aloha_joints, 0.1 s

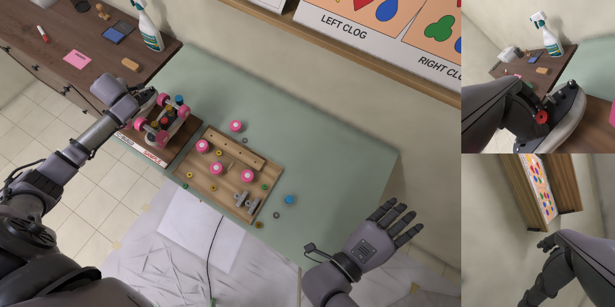R joints -26 0 136 123 21 -151, 443 -255 299, 75 -49 -44, 58 16 80, 96, tips 15 -12 123, 26 105 124, 5 106 125, -16 106 122, -40 102 103. L joints -6 44 90 10 -69 70, 418 617 143, 0 -1 -100, -48 -88 1, 25, tips 14 -22 124, 22 -62 126, 5 -61 125, -11 -40 60, -27 -38 54. Torso joints 602. Base. Head 33 69. Camera 207 30 869, 30 20 -93, 54 -84 0
[-0.098, 0.771, 1.573, 0.179, -1.197, 1.222, 0.26, 0.014, -0.022, 0.124, 0.022, -0.062, 0.126, 0.005, -0.061, 0.125, -0.011, -0.040, 0.060, -0.027, -0.038, 0.054, -0.462, 0.003, 2.373, 2.151, 0.363, -2.636, 1.00, 0.015, -0.012, 0.123, 0.026, 0.105, 0.124, 0.005, 0.106, 0.125, -0.016, 0.106, 0.122, -0.040, 0.102, 0.103, 0.602, 0.000, 0.000, 0.000, 0.575, 1.201]

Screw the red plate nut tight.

[0.080, 0.624, 1.445, -0.019, -1.463, 1.463, 0.40, 0.015, -0.018, 0.124, 0.023, -0.072, 0.125, 0.005, -0.071, 0.125, -0.011, -0.040, 0.064, -0.027, -0.038, 0.058, -0.462, 0.004, 2.373, 2.152, 0.363, -2.636, 1.00, 0.015, -0.012, 0.123, 0.026, 0.105, 0.124, 0.005, 0.106, 0.125, -0.016, 0.106, 0.122, -0.040, 0.102, 0.103, 0.602, 0.000, 0.000, -0.001, 0.572, 1.200]
